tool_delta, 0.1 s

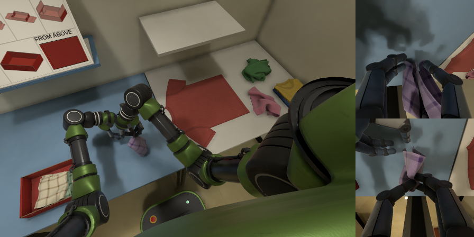R -194 683 321, 1 100 0, 88 0 48, 0, tips 0 -6 143, 12 6 145, -12 7 145. L -266 765 372, 43 90 -1, 68 -32 66, 34, tips 0 26 146, 12 -25 147, -12 -25 147. Base. Camera 842, 0 86 50, 100 0 0

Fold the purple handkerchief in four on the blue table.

R500500500t500509496i500491496m500490496 L485497504500500500501t500500500i500500500m500500500 B500500500
